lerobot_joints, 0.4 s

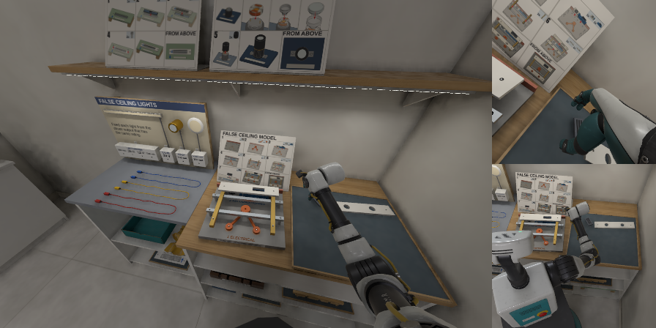R joints 22 36 89 21 -76 23, 529 -488 901, 0 0 -100, 91 -41 0, 69, tips 15 5 124, 24 89 126, 6 89 126, -10 40 66, -21 39 60. Torso joints 353. Base. Camera 92 -32 1469, 77 -25 -59, -30 -95 1
{"j1.pos": 22.3, "j2.pos": 36.1, "j3.pos": 89.4, "j4.pos": 21.4, "j5.pos": -76.0, "j6.pos": 23.0, "grip.pos": 72, "thumb_x.pos": 14.8, "thumb_y.pos": 5.1, "thumb_z.pos": 124.3, "index_x.pos": 23.9, "index_y.pos": 88.7, "index_z.pos": 125.7, "middle_x.pos": 6.0, "middle_y.pos": 88.9, "middle_z.pos": 125.5, "ring_x.pos": -9.9, "ring_y.pos": 40.2, "ring_z.pos": 66.2, "little_x.pos": -21.5, "little_y.pos": 39.1, "little_z.pos": 59.8, "t1.pos": 352.9, "forward.pos": 0.0, "left.pos": 0.0, "turn_left.pos": 0.0}

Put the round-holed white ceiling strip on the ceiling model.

{"j1.pos": 13.6, "j2.pos": 53.2, "j3.pos": 84.2, "j4.pos": 39.6, "j5.pos": -63.2, "j6.pos": 21.9, "grip.pos": 72, "thumb_x.pos": 15.0, "thumb_y.pos": 5.1, "thumb_z.pos": 124.2, "index_x.pos": 24.0, "index_y.pos": 88.9, "index_z.pos": 125.7, "middle_x.pos": 6.2, "middle_y.pos": 89.2, "middle_z.pos": 125.7, "ring_x.pos": -10.1, "ring_y.pos": 40.3, "ring_z.pos": 66.5, "little_x.pos": -20.8, "little_y.pos": 39.1, "little_z.pos": 59.4, "t1.pos": 352.9, "forward.pos": 0.1, "left.pos": 0.0, "turn_left.pos": 0.0}
